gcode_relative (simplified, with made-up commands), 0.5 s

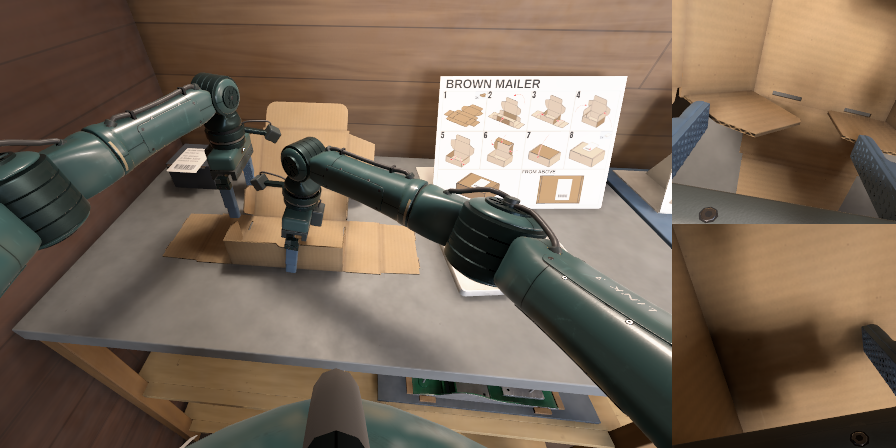R 538 82 16, 0 15 -99, 100 -10 -1, 110. L 617 200 88, -2 -1 -100, -100 7 2, 105. Base. Head 0 43. Camera 110 -1 476, 73 0 -68, 0 -100 0

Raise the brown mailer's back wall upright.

T1 G91 G1 X0.0 Y0.0 Z0.0 A0.0 B0.0 C0.0 S110.0
T2 G91 G1 X-36.9 Y4.0 Z-3.6 A0.1 B-0.8 C0.1 S101.9
